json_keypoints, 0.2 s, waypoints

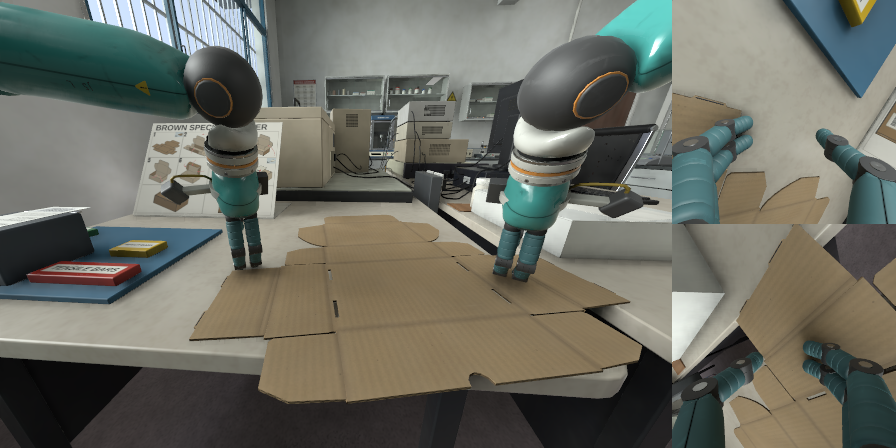R 532 -223 31, 40 -23 -89, -77 43 -46, 43, tips 0 -32 146, 12 29 146, -12 28 146. L 521 213 34, 38 25 -89, 73 51 45, 69, tips 0 44 146, 12 -42 147, -12 -43 146. Base. Head 7 18. Camera 186 11 185, 94 11 -31, 12 -99 0
{"right": {"points": [483.6, -195.5, 136.8, 556.5, -236.5, 45.2, 507.7, -209.4, 15.9], "thumb": [0.0, -31.8, 145.7], "index": [11.5, 28.6, 146.2], "middle": [-11.5, 28.2, 146.3]}, "left": {"points": [476.3, 183.6, 141.5, 554.2, 236.1, 54.5, 488.7, 190.7, 14.3], "thumb": [0.0, 44.2, 145.7], "index": [11.5, -41.7, 146.7], "middle": [-11.5, -42.6, 146.5]}, "base": [0.0, 0.0, 0.000], "head": [0.119, 0.319]}

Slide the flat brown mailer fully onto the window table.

{"right": {"points": [450.1, -183.2, 134.5, 523.8, -225.1, 43.3, 472.2, -196.6, 12.6], "thumb": [0.0, -31.8, 145.9], "index": [11.5, 31.1, 146.6], "middle": [-11.5, 32.2, 147.2]}, "left": {"points": [441.3, 195.9, 138.1, 520.7, 250.7, 52.3, 450.6, 202.5, 9.5], "thumb": [0.0, 44.3, 145.7], "index": [11.5, -48.1, 147.3], "middle": [-11.5, -48.3, 146.6]}, "head": [0.118, 0.318]}
